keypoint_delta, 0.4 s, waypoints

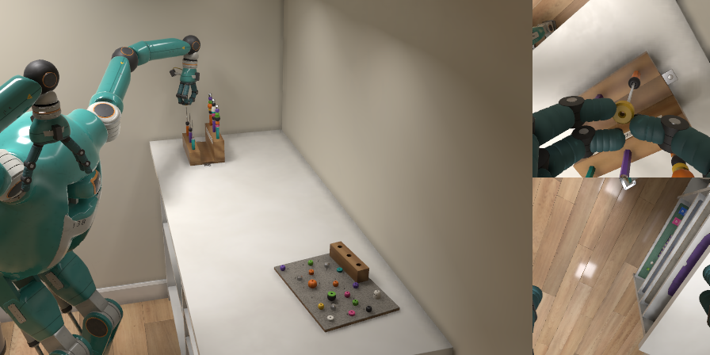R -482 606 1284, -1 100 0, 71 0 70, 126, tips 0 -75 146, 12 74 147, -12 74 147. L -308 785 2321, -9 99 -13, 38 16 91, 6, tips 0 15 129, 12 -12 132, -12 -4 129. Base. Camera 1772, 0 43 90, 100 0 0

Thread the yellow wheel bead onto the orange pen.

R499500500501500500501501500 L500511501498500495502502506t500496498i500505498m500500500 B500499500
